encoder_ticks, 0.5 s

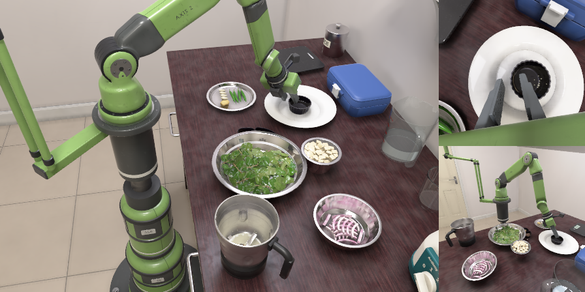R joints -60 58 104 151 18 -12, 238 472 27, 17 52 -84, 98 0 20, 30. Camera 630 -501 771, -42 60 -68, 82 57 0
1361,2704,3236,3771,2257,1907,30

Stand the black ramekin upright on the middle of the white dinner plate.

1358,2511,3422,3769,2248,1917,30
